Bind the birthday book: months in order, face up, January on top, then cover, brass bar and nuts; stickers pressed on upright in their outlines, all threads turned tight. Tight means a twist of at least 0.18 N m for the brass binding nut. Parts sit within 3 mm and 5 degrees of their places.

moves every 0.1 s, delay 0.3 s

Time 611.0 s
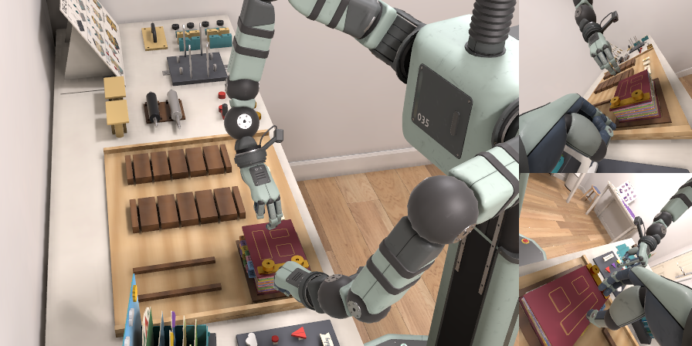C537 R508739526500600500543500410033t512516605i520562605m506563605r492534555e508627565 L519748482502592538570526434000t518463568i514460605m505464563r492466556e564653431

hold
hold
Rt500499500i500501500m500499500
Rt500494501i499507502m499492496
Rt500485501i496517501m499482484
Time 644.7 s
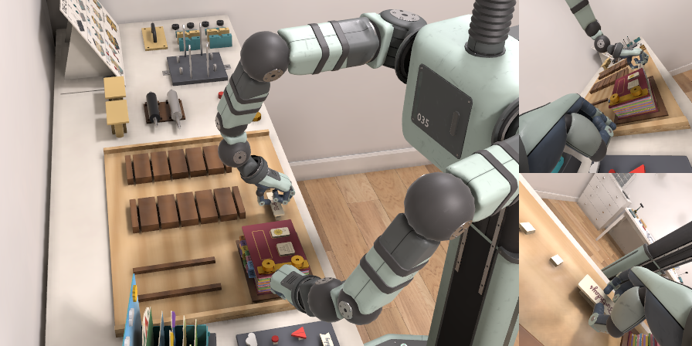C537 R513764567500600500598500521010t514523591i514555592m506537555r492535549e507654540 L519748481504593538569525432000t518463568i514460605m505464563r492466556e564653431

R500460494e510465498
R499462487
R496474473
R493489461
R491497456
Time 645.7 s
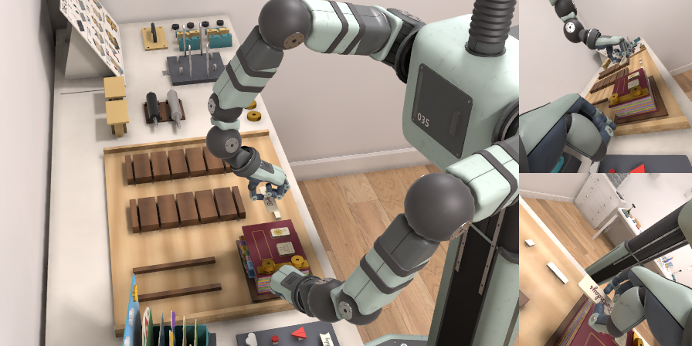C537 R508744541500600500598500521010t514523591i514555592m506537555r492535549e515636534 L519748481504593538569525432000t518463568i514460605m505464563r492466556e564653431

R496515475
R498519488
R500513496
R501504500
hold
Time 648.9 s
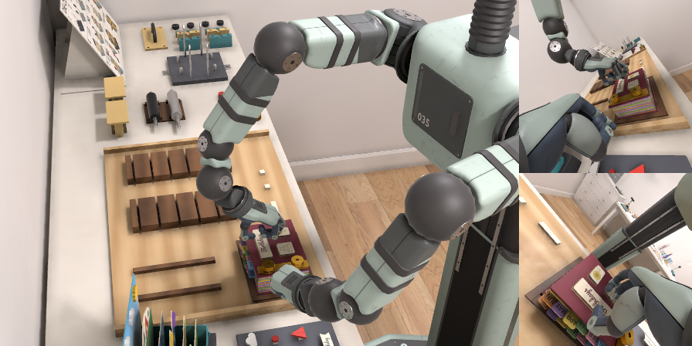C537 R505753524500600500598499522017t514519591i514560591m506537562r492534556e513646532 L519748481504593538569525432000t518463568i514460605m505464563r492466556e564652431

hold
Ri500495500
Ri500495500
Rt500501500
Rt500502500
Rt500503500i500499500
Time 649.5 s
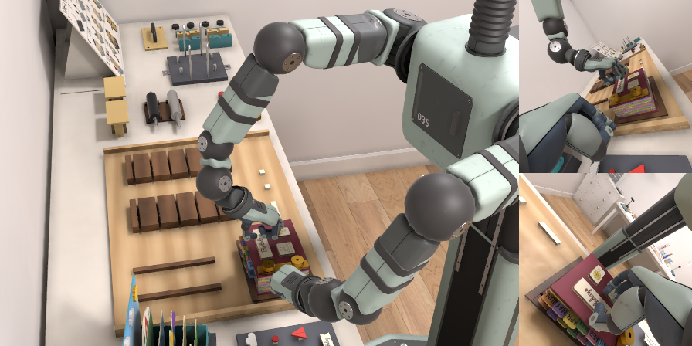C537 R505753524500600500598499521008t514524591i515553592m506537562r492534556e513646532 L519748481504593538569525432000t518463568i514460605m505464563r492466556e564652431

Rt500501499i500498499
Rt501506497i501492497m500500498r500500498
Rt500501500i500500501m499500500r500501500
Rt501503499i501497499
R501503501t500499501i499504501m500500501r500500501
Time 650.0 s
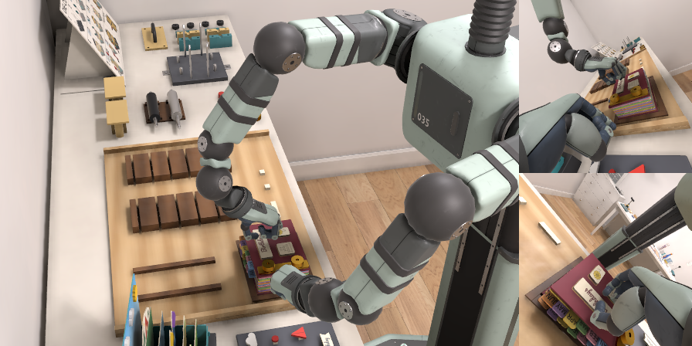C537 R505753524500600500598499521003t514527590i515549591m506537562r492534555e513646532 L519748481504593538569525432000t518463568i514460605m505464563r492466556e564652431

R501509501
R501511501i499503501
R501509501
R501507501
R501508501499501500500
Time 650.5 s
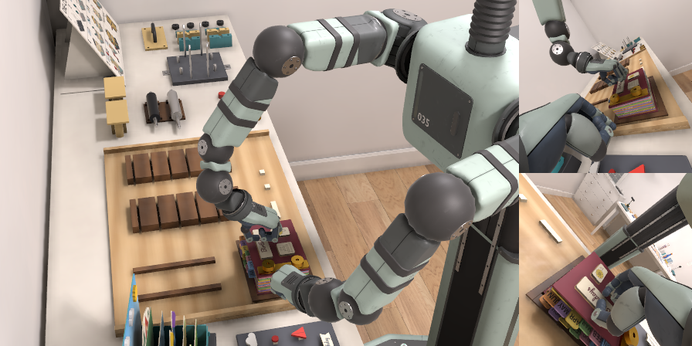C537 R505756524501600501598499522003t515528590i515550591m505537562r492534556e512649532 L519748481504593538569525432000t518463568i514460605m505464563r492466556e564652431

R501509501
Rt500500502
Rt500502501
Rt501506499i501496500m500500498r500500498
Rt501510497i501493498m500500497
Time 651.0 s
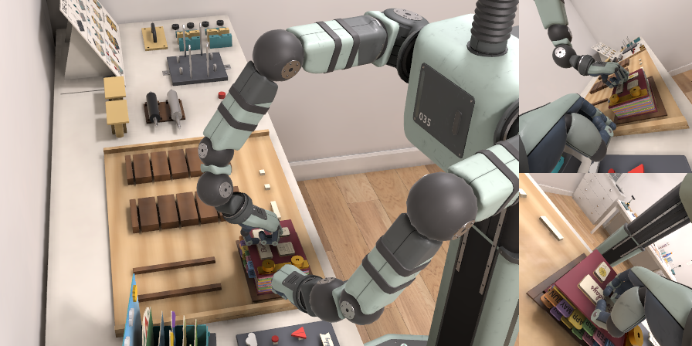C537 R505757524501600500598500521003t515528589i515550589m505537562r492534556e512651532 L519748481504593538569525432000t518463568i514460605m505464563r492466556e564653431

R500501501t502511496i502490497r500500497
R498488501t501507497i501492498m500500497
R497479500501502499500t499493504i499505504m500500503r500500502
R496477500502507498500t499493503
R496484500502510497500m500500502
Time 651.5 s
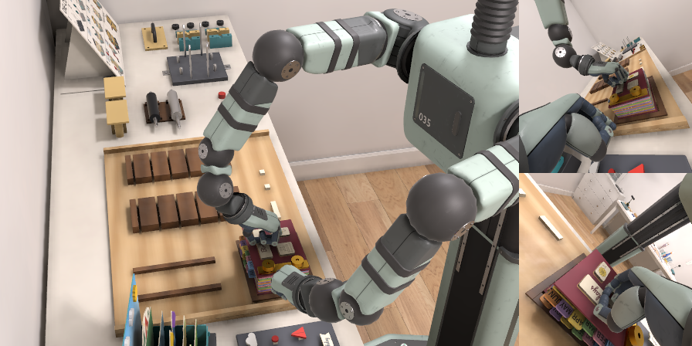C537 R505755524501600500598499521000t516535587i517545589m506537559r492534553e512649532 L519748481504592538569525432000t518463568i514460605m505464563r492466556e564653431

Rm500500501
R500499501
hold
R501500500500501500500
R497501499502507498500
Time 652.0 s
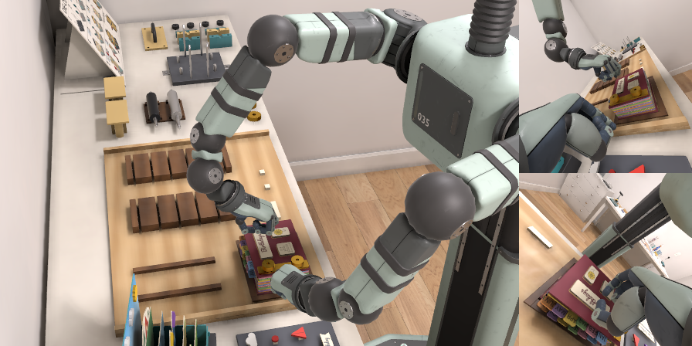C537 R503749524504600502599496511003t515528590i515551592m506537562r492534555e510646537 L519748481504593538569525432000t518463568i514460605m505464563r492466556e564652431

R492503499503513496500
R489504499504516495500
R489504499504516495500
R489504499504517495500
R490503498504517495500
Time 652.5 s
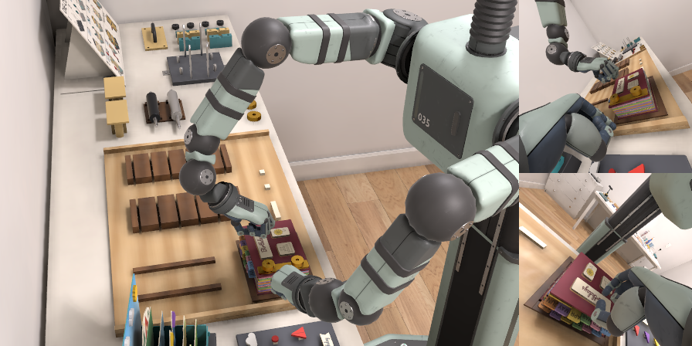C537 R500750523510599505599491494003t515528590i515551592m506537562r492534555e505651544 L519748481504593538569525432000t518463568i514460605m505464563r492466556e564652431

R490503498504516495500
R490504499504516495500
R490504499504517495500
R491504499504517495500
R492505499505516495500
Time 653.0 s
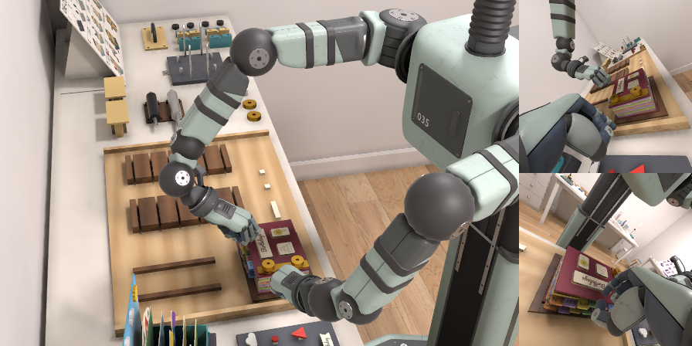C537 R493753521523597508590482460003t515528590i515551592m506537562r492534555e501662556 L519748481504593538569525432000t518463568i514460605m505464563r492466556e564652431

R494506499505516495500
R495506499505516496500
R497507500506516497500
R499508500506516497500
R501510500506516497500
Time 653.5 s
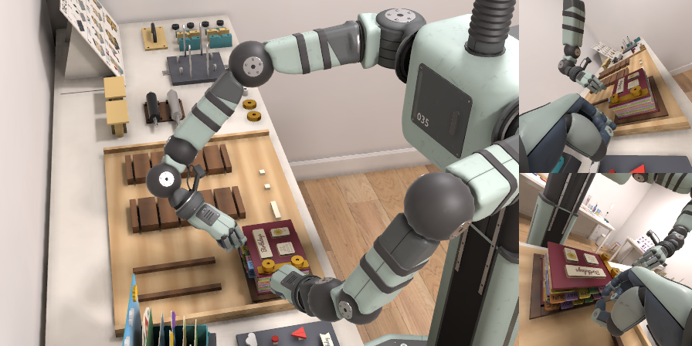C537 R489756521534593509571480433003t515528590i515551592m506537562r492534555e500672563 L519748481504593538569525432000t518463568i514460605m505464563r492466556e564652431

R502510501507516498500
R504511501508516498500
R504512501507515498500
R505514501507514498500
R505514501505510499500
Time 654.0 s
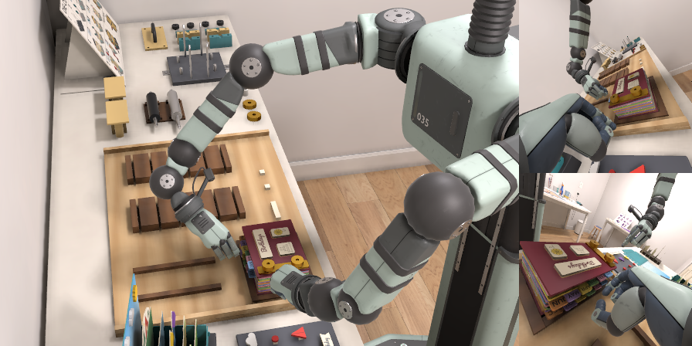C537 R490762521542590509546487412003t515528590i515551592m506537562r492534555e500674567 L519748481504593538569525432000t518463568i514460605m505464563r492466556e564652431

R505513501502505499500
R504509501
hold
hold
R501498500500500501500
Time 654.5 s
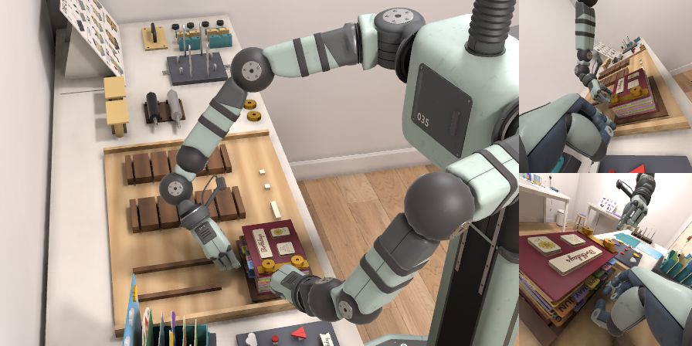C537 R491768521546589509535492407003t515528590i515551592m506537562r492534555e501678569 L519748481504593538569525432000t518463568i514460605m505464563r492466556e564652431

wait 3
L501499500
R502499500
hold
R502499500
hold
hold
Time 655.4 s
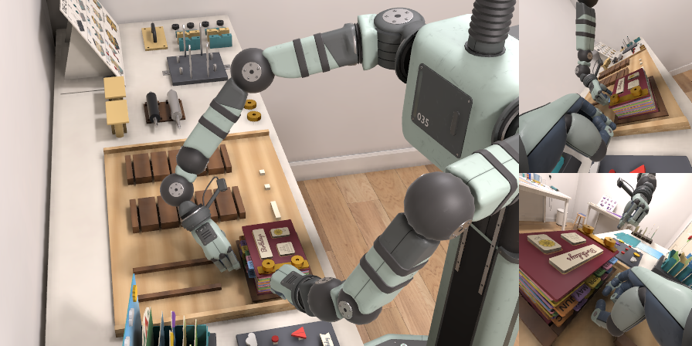C537 R491768521545589509535492407003t515528590i515551592m506537562r492534555e501678569 L519748481504593538569525432000t518463568i514460605m505464563r492466556e564652431

R505497501
R507496501
R506497500
R505499500
R504499501
R504499501
hold
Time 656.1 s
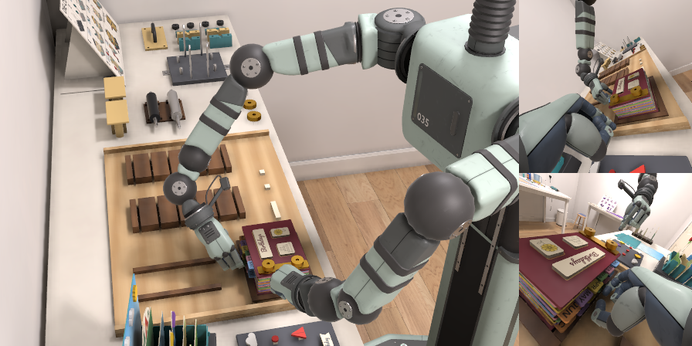C537 R493767521545589509535492407003t515528590i515551592m506537562r492534555e500676569 L519748481504593538569525432000t518463568i514460605m505464563r492466556e564652431

hold
hold
R504499501
R505499501
hold
hold
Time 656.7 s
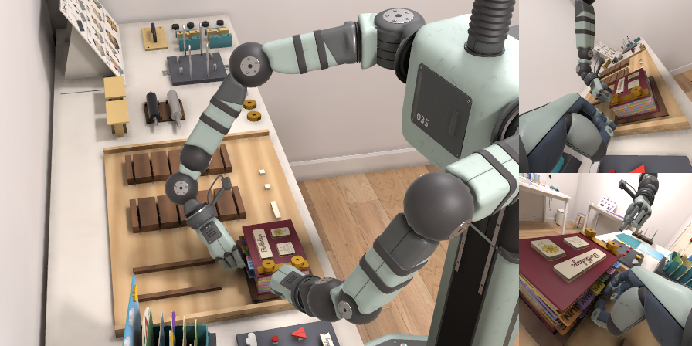C537 R494767522545589509535492407003t515528590i515551592m506537562r492534555e500675570 L519748481504593538569525432000t518463568i514460605m505464563r492466556e564652431

R506499501i500501500
hold
hold
hold
R503500501i500499500
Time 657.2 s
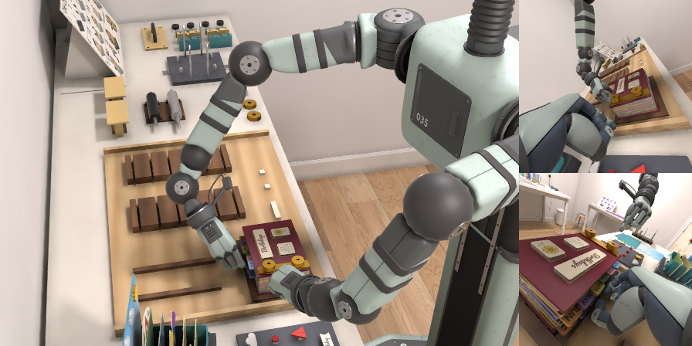C537 R494767521545589509535492407003t515528590i515552592m506537562r492534555e500674570 L519748481504593538569525432000t518463568i514460605m505464563r492466556e564652431

R501499500
R499499500
R496498499t500497500i499502500
R495492498t500494500i499506500
R494484498500501501500t499491501i499509500
R495476499501505504500t499490501i499509500
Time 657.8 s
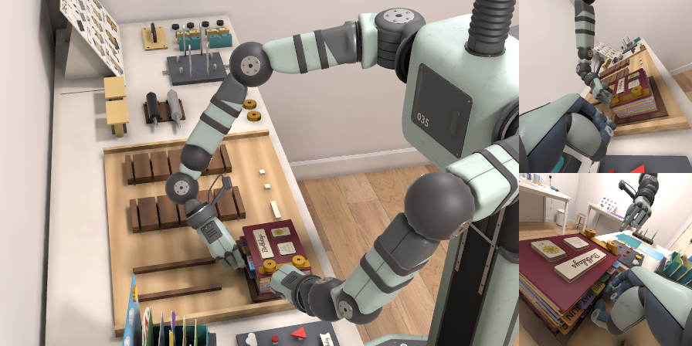C537 R493767521545589509535492407004t515528590i515551592m506537562r492534555e500675569 L519748481504593538569525432000t518463568i514460605m505464563r492466556e564652431

R498471498502508507500t499493500
R503472498503511509500
R507475496503514510500e502461517
R512480495502515510500
R516485495502515510500
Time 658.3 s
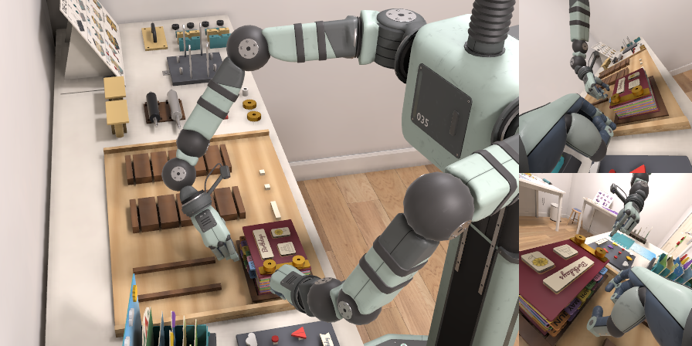C537 R491757520539592507527496404020t514517591i514562592m506537562r492534555e499659573 L519748481504593538569525432000t518463568i514460605m505464563r492466556e564652431

R518489494502515509500
R520490493501515509500
R521491493501515510500
R521491493501516510500
R520491492501516509500
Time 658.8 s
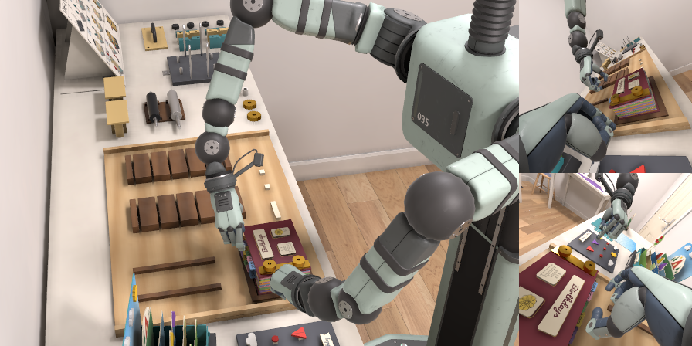C537 R497748517523597502499502400020t513516590i514562592m506537562r492534555e502645582 L519748481504593538569525432000t518463568i514460605m505464563r492466556e564652431

R520492493501516509500
R520493493501516508500
R520495493501517506500
R520497493501517505500
R520498493501518503500
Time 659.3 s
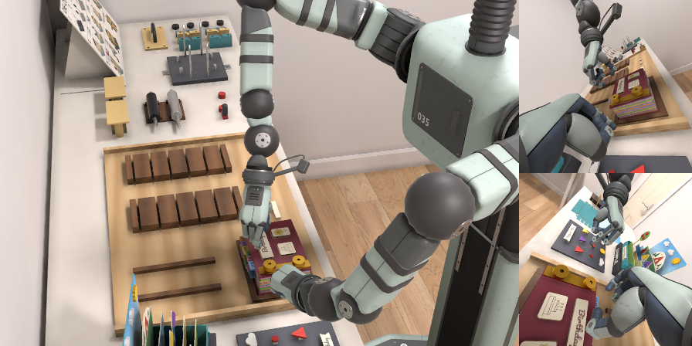C537 R508744513507600500469502405020t513516590i514562592m506537562r492534555e503639579 L519748481504593538569525432000t518463568i514460605m505464563r492466556e564652431

R519499493500518502500
R518501494500518501500
R518501494500517500500
R517500494499516500500
R511500496499511501500
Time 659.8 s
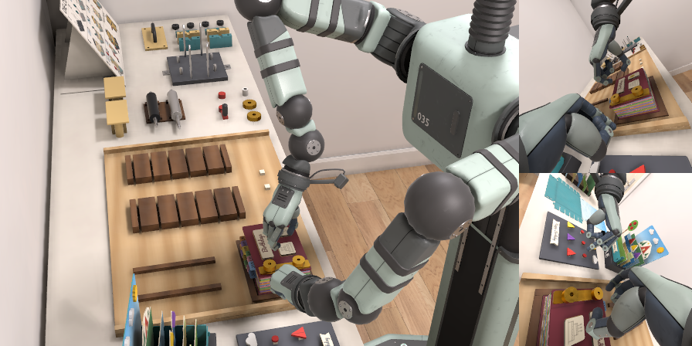C537 R519743510500600501437501422020t513516590i514562592m506537562r492534555e505637556 L519748481504593538569525432000t518463568i514460605m505464563r492466556e564652431

hold
hold
hold
hold
hold
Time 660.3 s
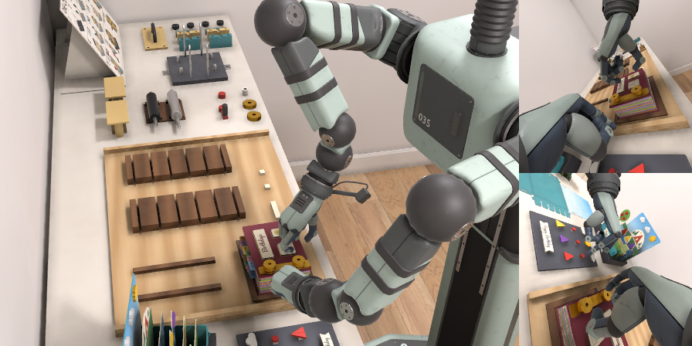C537 R523744508499600500426500433020t513516590i514562592m506537562r492534555e513636538 L519748480504592538569525432000t518463568i514460605m505464563r492466556e564652431

Rt500500501i500501502m500500501
Rt501496507i500507508m499501510
Rt501487513i501517513m498512530
Rt501478512i503523510m499531539
Rt499478506i505518504m500549532
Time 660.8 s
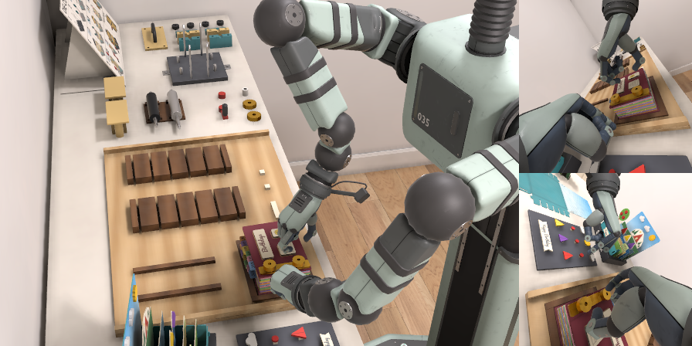C537 R523744508500600500426500433021t513516591i514563593m506537563r492534555e513636538 L519748481504593538569525432000t518463568i514460605m505464563r492466556e564652431

Ri505509500m501539515
Ri504504500m501524503
Rt499497500m501511500
hold
hold
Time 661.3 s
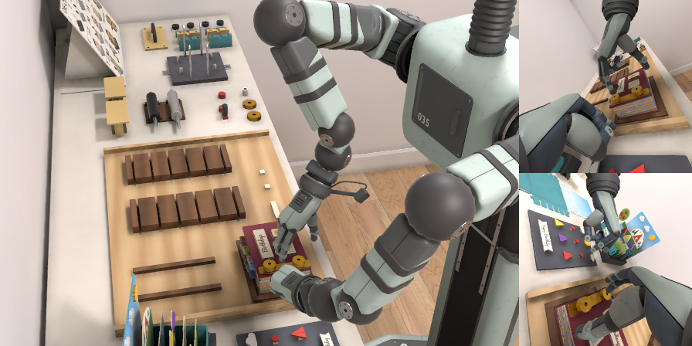C537 R523744508500600500426500433081t513491603i519588604m505583605r492534555e513636538 L519748481504593538569525432000t518463568i514460605m505464563r492466556e564652431

hold
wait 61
R502501501t500507501i500494501m500497500 L495499510503505502500
R503503500t500511501i500490501m500494500 L489498519506510505500
R502504500t500513501i500488501m500491500 L485498525508512506500
R502504500t500512500i500489500m500489500 L483497527509513506500
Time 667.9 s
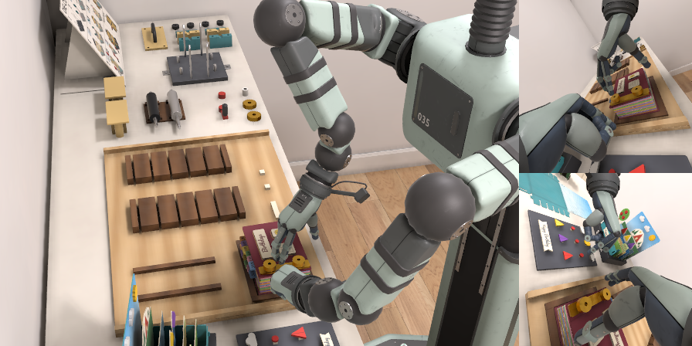C537 R523744508500600500426500433081t513491604i520588605m505589606r492534555e513636538 L518748482504592539566527430000t518463568i514460605m505464563r492466556e563654432

R503504501t500512500i500489500m500489500 L483497528509514506500
R504503501t500512500i500489500m500489500 L484498528509514507500
R503503500t500507500i500489500m500489500 L484499529509513507500
R502504500t500506500i500495500m500489500 L485501528509512505500
R502505501t500504500i500495500m500495500 L489508524506508503500
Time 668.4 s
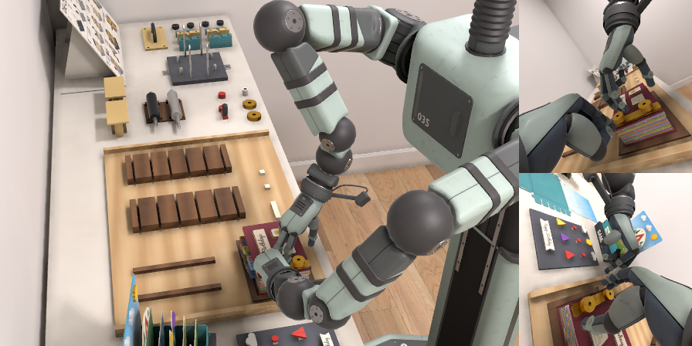C537 R524746508500600500426500433053t513508605i520572605m505575606r492534555e513639536 L510747495505586551546543423000t518463568i514460605m505464563r492466556e558669438

R502505501t500499500i500499500 L494513520503503502500
R501504500t500508499i500494499m500496499r500500499 L497513513
R502504500t499500500i500499500m500498500r500499500 L499512507500500501500
R502504500t500506499i500497499m500496499r500500499 L501511503
R502504500t500498500i500502500m500499500r500500501 L502509501
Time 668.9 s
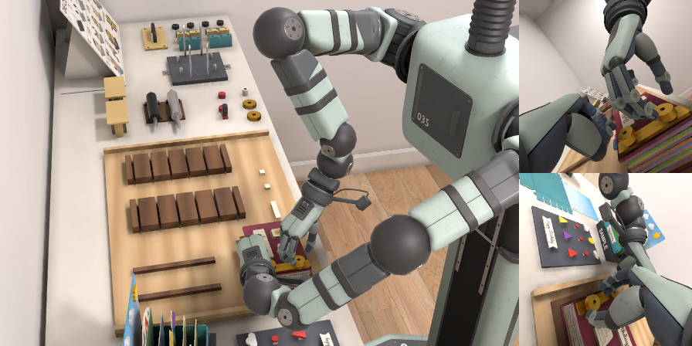C537 R524749508500600500426500433036t513515605i520562605m505564605r492534555e512642535 L503751508508580560531555422000t518463568i514460605m505464563r492466556e558688449

R501504500m501500500e495506505 L502507500
R501504500m500501500
hold
R501501501
Li500501500
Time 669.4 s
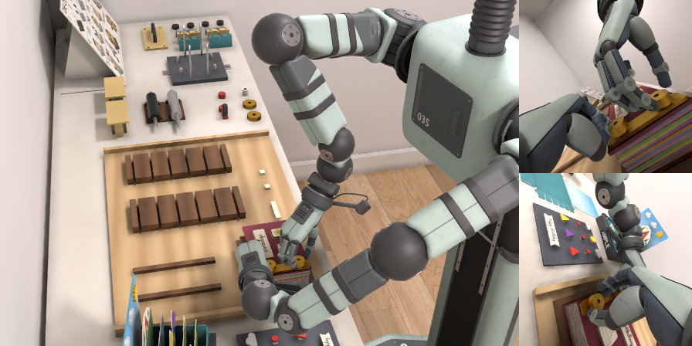C537 R524751508500600500426500433032t513517604i520562605m506562605r492534556e511645535 L503755509508580560530555422000t518463567i514459605m505464563r492466556e559693452

hold
Rt500502500i500499500m500499500
Rt500505500i500496500m500495500 L502502501
Rt500508500i500493500m500492500 L502503501
R501500500500499500500t500504500i500491500m500496500
R501500501500497500500t500504500i500496500m500496500
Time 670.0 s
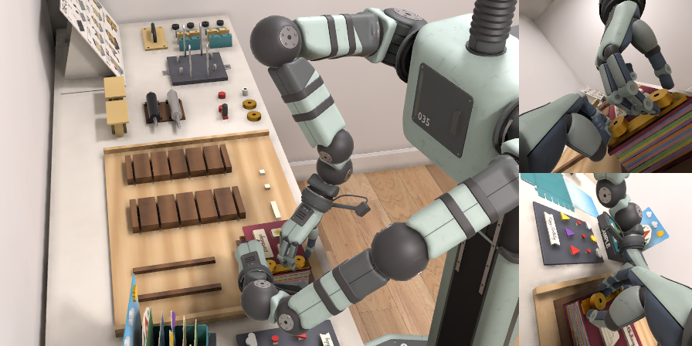C537 R524752508500600500426500433028t513519604i520560605m505560605r492534556e511645535 L503755509507580560530555422000t518463568i514460605m505464563r492466556e559693452

R501500502500490499500t500501500i500496500m500501500e494493516
R501501502501483499500t501511497i499496499m500494498r500500499
R501500501501479500500t502520493i499491497m500490496r500500497 L502503501
R500500501500478500500t503529487i498486494m499485493
R500500501499476500500t502530486i498484494m499484493e493497520
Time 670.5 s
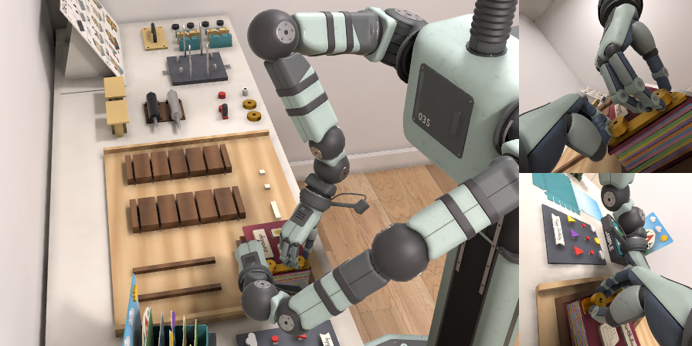C537 R524752508500600501436501423019t513524604i520555605m505556605r492534556e508643542 L503755509507580560530555422000t518463568i514459605m505464563r492466556e559693452

R500500501500466500500t501531485i497483493r500500498e497494513
R500499500500456500500t499530485r500500498
R499499501499467500500r500500498
R499499501499486500500r500500498
R500499500500497500500
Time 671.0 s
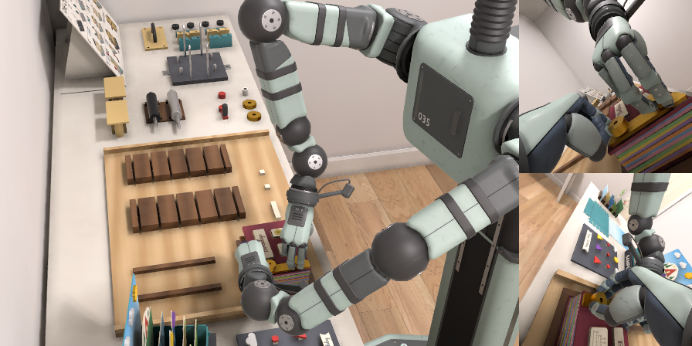C537 R524752508500600501488501401015t517526604i519554605m504554604r492534552e505641552 L503755509507580560530555422000t518463568i514459605m505464563r492466556e559694452

Rt497529486r500500498
R500499500500498500500
R499499500501482500500
R499500500501460500500t496528486i499484494m501486493r500501498
R499499501500448500500
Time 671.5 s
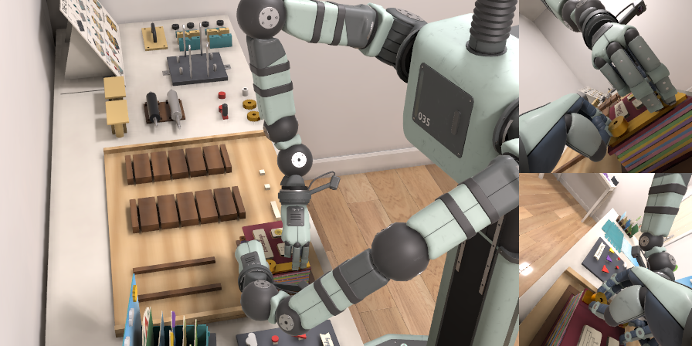C537 R524752508500600500505500400015t516526604i518555605m504554605r492534549e505641554 L503755509507580560530555422000t518463568i514460605m505464563r492466556e559693452

R499499501500447500500t496527487m501486494
R499499501500463500500
R499499500500484500500m500485493r500501499
hold
Rt499526488i499486495
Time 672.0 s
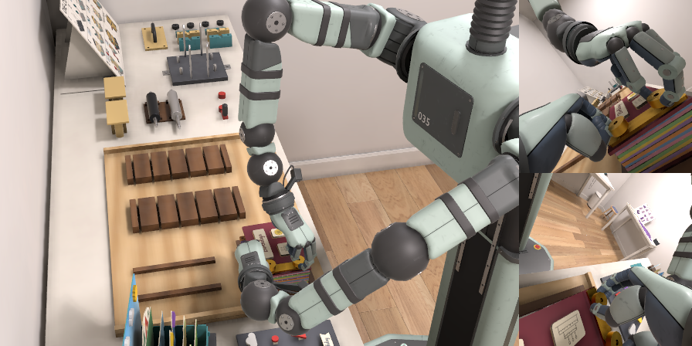C537 R524752509500600499573500431016t513526603i519554605m505556605r492535547e508639546 L503755509507580560530555422000t518463568i514459605m505464563r492466556e559694452

R499499500501499500500 Lt501500500
R499499500501487500500
R499500500500471501500
R499499500500462501500t501525489i498487495 Li500501499
R500499500501460500500t501521492i498489497m499486495
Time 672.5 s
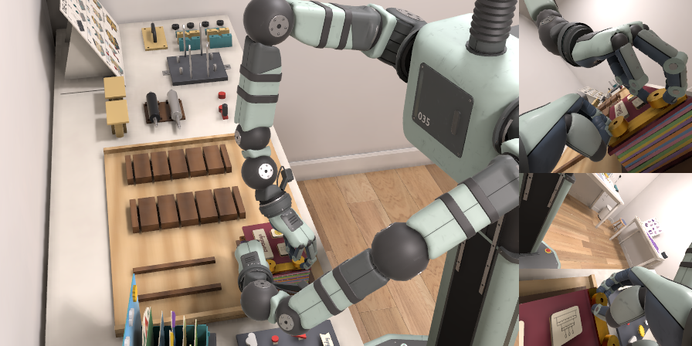C537 R524752509500600500579500438016t511526603i520553605m506556605r492536547e508640544 L503755509507580560530555422000t518463568i514460605m505464563r492466556e559693452

R500499500501472500500t501509497i499496499m499494498
R501499500500490500500t501500500i500501500m499500500 Li500499500
R501499500500513500500t501500500m500501500 L502494500
R501498500500533500500t500500499i500501500 L503484499
R501498500500543501500i500501500m501501500 L505478489t500500499i500499500
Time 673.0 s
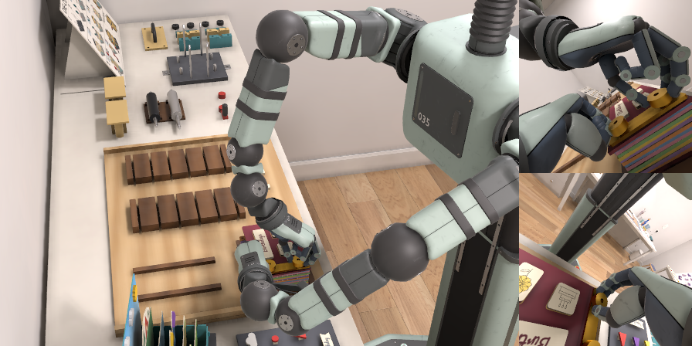C537 R523752509500600500599500486018t510525603i520554605m506557605r492536547e514641533 L503755509507580560530555422000t518463567i514460604m505464563r492466556e559694452

R501499500500545501500t500498500i500502500m500502500 L508479475500499500500t499500500
R501499499500546500500t501493501i499505500m500504500r500499502 L512484471500494500500
R501500499500546500500t502492501i499506500m499504499r500499504 L514489474501487499500
R502500500500545500500t502495501m499502500r500499504 L515493482502483498500i500499501
R502500500499545501500i500502500m499499500r500499505 L515496489502482498500
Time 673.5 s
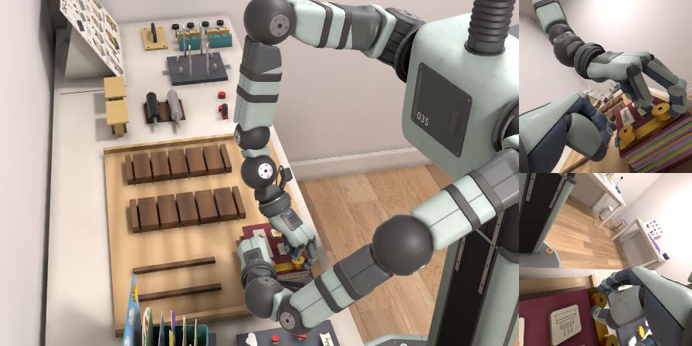C537 R523751508500600500562500422024t510523603i521558605m506561606r492536547e507638547 L505747501505580559533555423000t518463568i515462604m505464563r492466556e559680442

R502500500499545501500i500499500r500499505 L514498494502482498500
R502499500500543501500i500499500m500498500 L513499495502482498500i499498501
R500491499500529501500t501500500 L512499496502482498500
R498482499500512501500r500500501 L512499496502481499500i500499500
R489482498r500500501 L512499496502481499500e513504486
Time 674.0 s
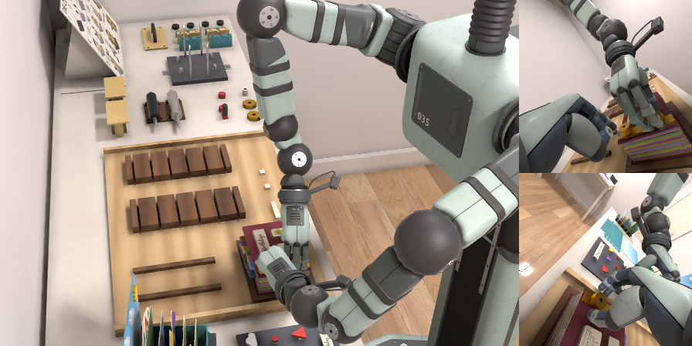C537 R524752508500600500483500401031t512517604i520561605m505562605r492534554e505640552 L512745494488578561558556441000t517463568i515460604m505464563r492466556e564669431

R479489496500500500500 L513500497502482498500
R473495495 L512499498502482498500i500499501
R472499495 L511499498502482498500i500499500
R479505496 L512500499502482498500
R487510498 L514500503502482499500i499499501
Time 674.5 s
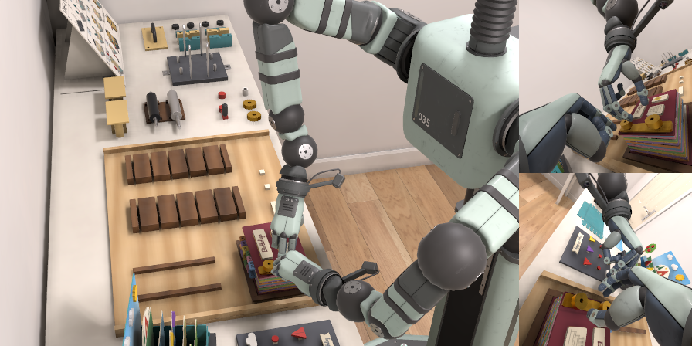C537 R516745506500600500473500404031t513518604i520561605m505561605r492534555e508632553 L518744492469576557577555468000t517463568i515462604m505464563r492466556e570670424

R495514500 L515501514502484499500
R499514501 L515502526501487499500
R501510501 L513504535500492499500
L511506540500497500500
L506510536
